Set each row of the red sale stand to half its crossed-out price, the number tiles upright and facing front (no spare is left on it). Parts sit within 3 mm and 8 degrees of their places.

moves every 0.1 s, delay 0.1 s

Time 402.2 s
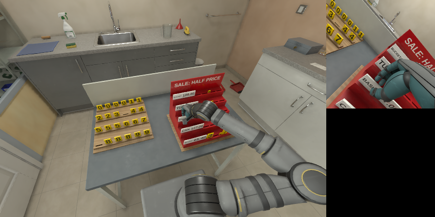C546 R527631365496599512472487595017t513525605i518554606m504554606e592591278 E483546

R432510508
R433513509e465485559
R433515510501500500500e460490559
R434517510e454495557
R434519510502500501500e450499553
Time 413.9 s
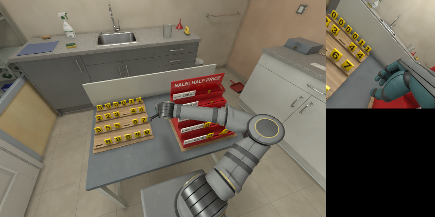C546 R491635372496599516476484596017t512524605i518554606m503554606e573581310 E483546

R437517522503498501500
R438518522503498501500
R438519523503498501500
R438519523503498501500
R438519524503499501500e441525521
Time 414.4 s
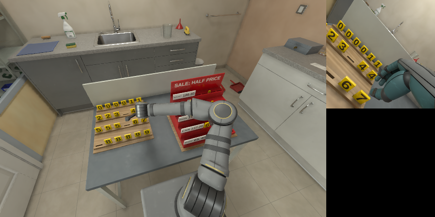C546 R463642381495598520474479594017t512524605i518554606m503554606e549585327 E483546

R439519524503499501500e441528516
R440520523503499501500e440529510
R443519522e441529504
R447518521502499501500
R455516519
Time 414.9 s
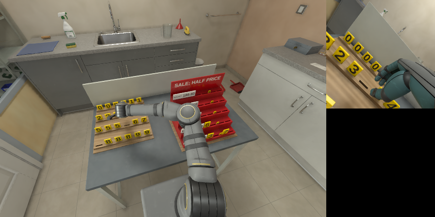C546 R436650391493597523472476593017t512524605i518554606m503554606e523596333 E483546

R463514516
R476510511
hold
R498502504
hold
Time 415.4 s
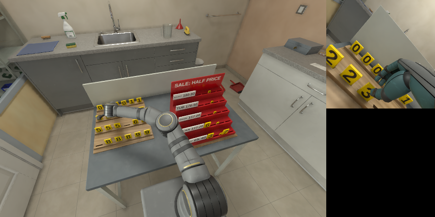C546 R421655397492597524472475593017t512524605i518554606m503554606e506604330 E483546

hold
hold
hold
hold
hold
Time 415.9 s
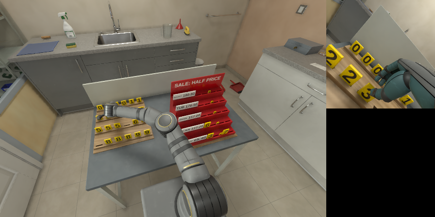C546 R421655397492597524472474593017t512524605i518554606m504554606e505605330 E483546

R503508500t500504500i499495500m500496500
R503516500501500500500t500506500i499493500m500494500
R503518500i500493500m500494500
R502512500t500505500i500492499m500494499
Rt500505500i500493499m500494499
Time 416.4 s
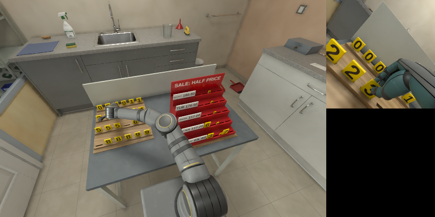C546 R421660397492597525472474592007t512529605i518548606m504549606e505606330 E483546

R501500500t500501499i500497499
R501498500t501505498i500496498m500499499
R501495500t501506497
R501489500t501507498
R502483499t501505499i499497499
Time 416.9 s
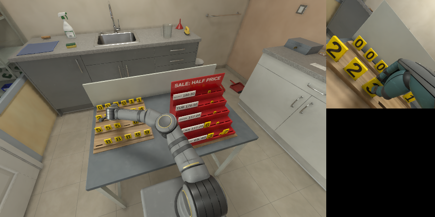C546 R421660397492596525472474592003t513530604i518545605m503546605e506606330 E483546

R510480495
R520479491e526484507
R532478486e539479508
R540478482499500499500e547477506
R548478478e553475503
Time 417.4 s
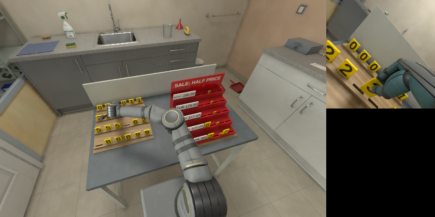C546 R427652395492596525472473592003t513530605i518545606m503546605e513600332 E483546

R554480475
R558480473498500500500
R560480472
R562481472498500499500e561476480
R562482473498500499500t500506498e560479475
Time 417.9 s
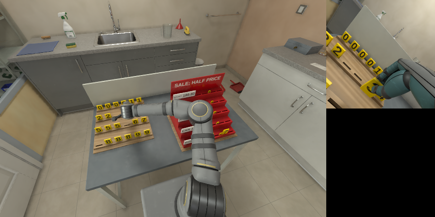C546 R449643384492597524472474592003t513530605i518545606m503546605e538588331 E483546

R563483473498500499500e559482469
R563484474498500499500e558484463
R563484474498500499500e557488457
R563485475e555493451
R564485476498500499500e554499445
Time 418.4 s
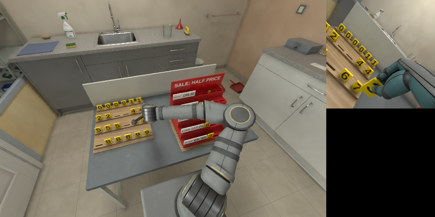C546 R477636373493597523471476593003t512531604i518545606m503547605e564581317 E483546

R565486478497500499500e550505440
R566487481e546512435
R567488483e540518432
R568489487498501500500e533523432
R568490491e525526435
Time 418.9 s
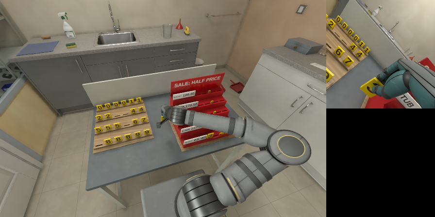C546 R505630363494598520471479593003t512531604i518545606m503547605e586584292 E483546

R569492496498500499500e518528441
R569494500498500499500e511528451
R569497504
R569499507
R569502509498500499500
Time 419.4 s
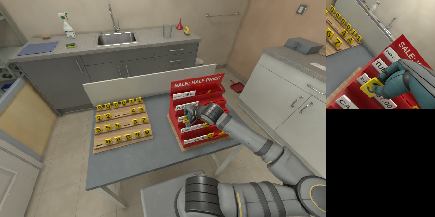C546 R535627361495598517471482594003t512531604i518545606m503547605e594596267 E483546

R568504510e502522485
R565507512e502521493
R560509512e502521497
R551513512499500499500
R541517511
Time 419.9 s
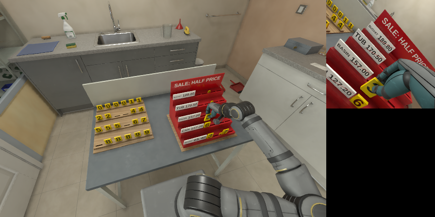C546 R564629366495599516471483594003t512531604i518545606m503547605e595605261 E483546

R526521510
R513524508
R504522505
R500518502
R499510501
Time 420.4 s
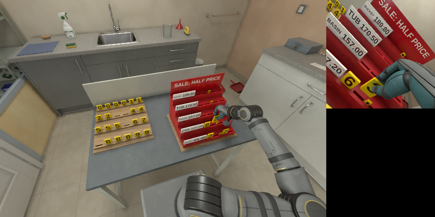C546 R575638369495599515471484594003t512531604i518545606m503547605e595610262 E483546

hold
hold
hold
hold
hold
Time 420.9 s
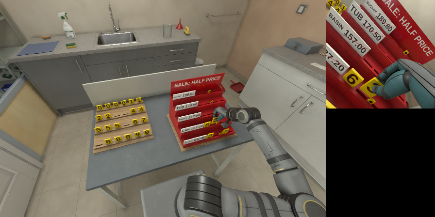C546 R575641369495599515471484594003t512531604i518545606m503547605e595611262 E483546

R499505501499503500500
R499510501499504500500e500501500
R499512501499504499500
R499512501
R499511501
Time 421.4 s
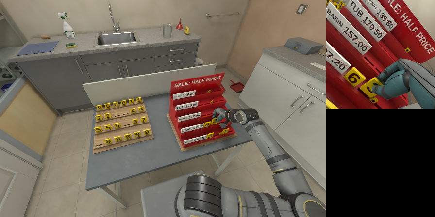C546 R575643370496599514475485596003t512531604i518545606m503547605e595611262 E483546

R500511500
R500508500
hold
hold
hold
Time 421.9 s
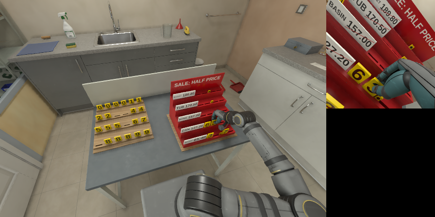C546 R575647370497599514475485596003t512531604i518545606m503547605e595611261 E483546

hold
hold
hold
hold
hold
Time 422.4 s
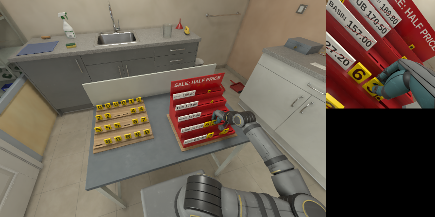C546 R575647370497599514475485596003t512531604i518545606m503547605e595611261 E483546

hold
hold
R500501501t501504499i500497499m500499500
Rt500502500i500499500
Rt500499500i500501500m500501500
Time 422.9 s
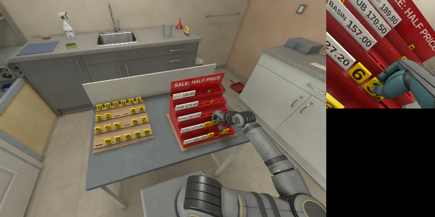C546 R575647370497599514475485596003t512531604i518545606m503547605e595611261 E483546

Rt500499500i500501500
R499499500t500498500i500502500m500502500
R500498500t500498500i500503500m500503500
R500496499t500496500i500505500m500505500
R500493499i500507500m500505500e500500498
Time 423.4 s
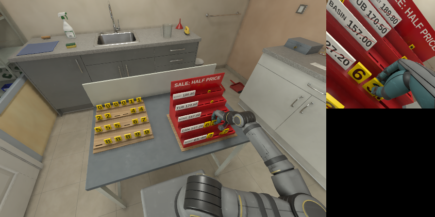C546 R575647369497599514475485596007t512528605i518548606m503549605e595611261 E483546

R500487500t501497500i500505500e501498500
R498483500e501497501
R488480500
R476480498
R462480497
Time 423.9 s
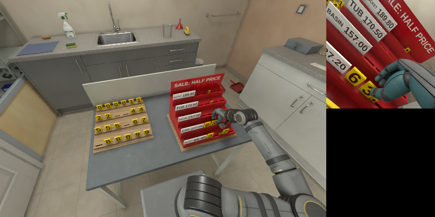C546 R574642369497599514475485596016t513525605i518554606m503554605e595610261 E483546

R453481496e500482505
R444483496e500482511
R438485496500499501500
R434488496
R432490497
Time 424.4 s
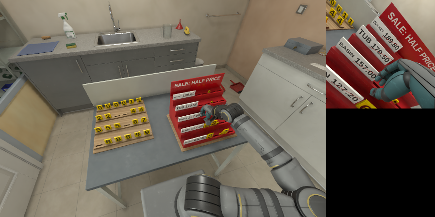C546 R554634367497599514475485596017t513525605i518554606m503554605e595602265 E483546

R431494498500499500500e494476537
R431498499e491477543
R431504501e488480549
R431508504501499501500
R432512507
